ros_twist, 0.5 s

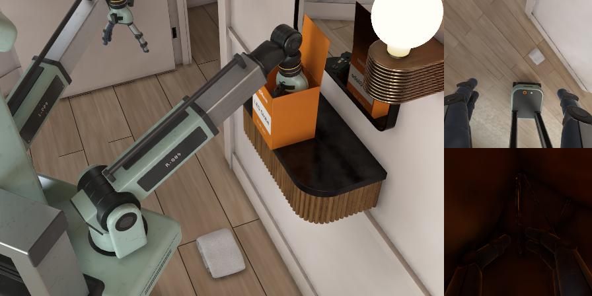R 524 -476 1134, 8 -14 -99, 26 96 -11, 24, tips 0 -21 146, 12 20 146, -12 20 146. L 682 170 1100, 0 0 -100, 0 -100 0, 126, tips 0 75 145, 12 -74 147, -12 -74 147. Camera -592 -784 2146, 64 31 -71, 40 -91 -4

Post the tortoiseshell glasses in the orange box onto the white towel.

right_twist: {linear: {x: 0.013, y: 0.020, z: 0.094}, angular: {x: 0.11, y: -0.02, z: 0.06}}
right_gripper: {position: 0.024}
right_thumb: {thumb_x: 0.000, thumb_y: 0.000, thumb_z: 0.000}
right_index: {index_x: 0.000, index_y: 0.000, index_z: 0.000}
right_middle: {middle_x: 0.000, middle_y: 0.000, middle_z: 0.000}
left_twist: {linear: {x: 0.000, y: 0.000, z: 0.000}, angular: {x: 0.00, y: 0.00, z: 0.00}}
left_gripper: {position: 0.126}
left_thumb: {thumb_x: 0.000, thumb_y: 0.000, thumb_z: 0.000}
left_index: {index_x: 0.000, index_y: 0.000, index_z: 0.000}
left_middle: {middle_x: 0.000, middle_y: 0.000, middle_z: 0.000}
